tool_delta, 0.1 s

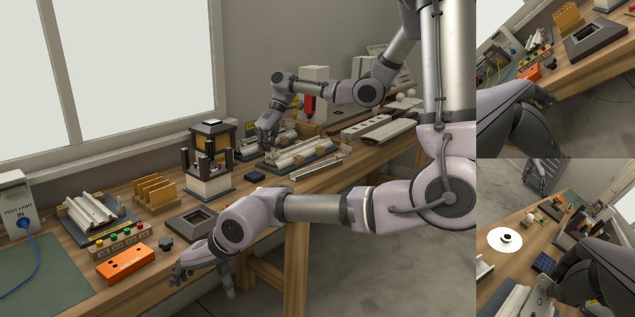R 97 431 1159, 0 100 0, -74 0 -67, 0, tips 15 42 124, 21 55 125, 5 54 125, -12 43 55, -28 40 51. L -84 519 572, 0 100 0, 85 0 -53, 96, tips 15 12 123, 26 -105 124, 5 -106 125, -16 -106 122, -40 -102 103. Base. Camera 1264, -1 37 93, 100 4 0

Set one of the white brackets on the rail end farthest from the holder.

R500498500503501496500t502513495i499493497m500494497r500500500l500500500 B500500500
